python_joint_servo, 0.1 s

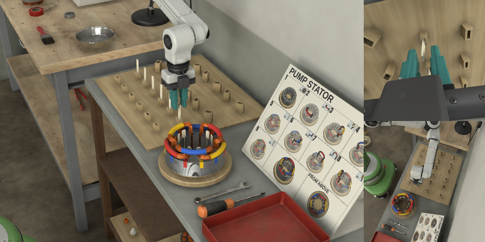R joints -23 80 114 107 -73 -71 7, 655 -199 92, 0 0 -100, -99 11 0, 21. Torso joints 535. Base. Camera -132 -1470 1007, 44 71 -55, 84 -54 -1
arm.servo_j([-0.394, 1.395, 1.986, 1.859, -1.268, -1.238, 0.124])
arm.gripper.move(0.021)
torso.move(0.535)
base.move(0.000, 0.000, 0.000)

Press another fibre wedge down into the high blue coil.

arm.servo_j([-0.396, 1.396, 1.986, 1.862, -1.268, -1.238, 0.123])
arm.gripper.move(0.000)
